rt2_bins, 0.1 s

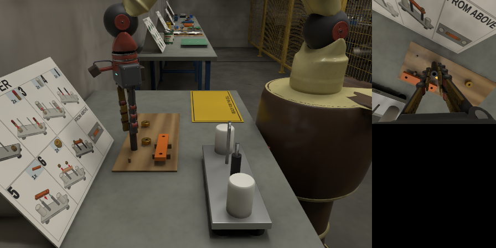R 634 -33 85, -2 0 -100, 16 -99 -1, 18. Camera 731 699 410, -30 -86 -41, -94 33 0

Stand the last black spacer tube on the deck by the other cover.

0 128 128 137 128 128 128 235
